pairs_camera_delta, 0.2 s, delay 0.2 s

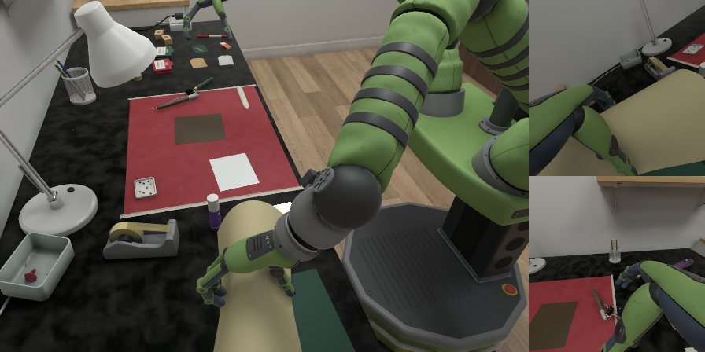R -178 -447 1255, -7 98 18, -99 -9 12, 118, tips 15 -28 141, 23 110 144, 6 110 144. L -15 181 612, -1 72 70, 100 -6 7, 94, tips 15 15 145, 23 -92 144, 6 -95 144. Camera 661, 0 -76 -65

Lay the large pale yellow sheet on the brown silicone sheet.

R: position x=+0 y=+0 z=+0 thumb thumb_x=+0 thumb_y=+0 thumb_z=+0 index index_x=+0 index_y=+0 index_z=+0 middle middle_x=+0 middle_y=+0 middle_z=+0 | L: position x=+7 y=-57 z=-38 rotation rx=+7.3 ry=-2.1 rz=-1.0 grip=-2 thumb thumb_x=+0 thumb_y=-1 thumb_z=+0 index index_x=+0 index_y=+1 index_z=+0 middle middle_x=+0 middle_y=-1 middle_z=+0
